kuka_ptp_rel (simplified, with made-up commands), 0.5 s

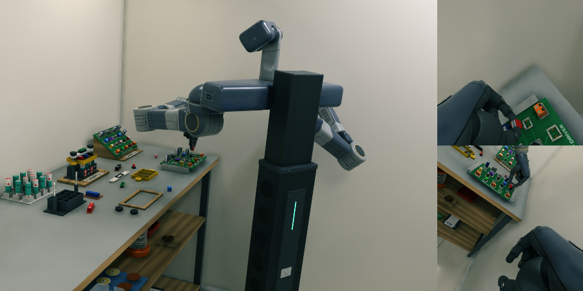R joints 107 60 -55 118 97 -101 -29, 296 -371 162, 0 0 -100, 82 57 0, 11, tips 14 28 124, 15 66 125, 7 43 74, -10 40 66, -21 39 60. L joints 9 80 -83 64 76 -55 5, 591 -75 73, -1 0 -100, -64 77 1, 2, tips 15 -33 124, 17 -57 125, 7 -44 64, -10 -41 57, -21 -40 52. Torso joints 523. Base. Camera -1181 1041 650, 79 -56 -26, -56 -82 9

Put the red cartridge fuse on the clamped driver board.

R: PTP_REL {A1 0.00, A2 0.07, A3 0.09, A4 -0.06, A5 0.11, A6 -0.04, A7 0.00}
R: GRIP(11.5)
L: PTP_REL {A1 -0.83, A2 -0.78, A3 -1.14, A4 -0.32, A5 -0.80, A6 1.37, A7 1.00}
L: GRIP(0.1)
L: SET_thumb({thumb_x 1.0, thumb_y 0.4, thumb_z -0.2})
L: SET_middle({middle_x 0.0, middle_y -1.1, middle_z -0.5})
L: SET_ring({ring_x 0.4, ring_y -1.8, ring_z -0.7})
L: SET_little({little_x -0.4, little_y -1.0, little_z -0.7})
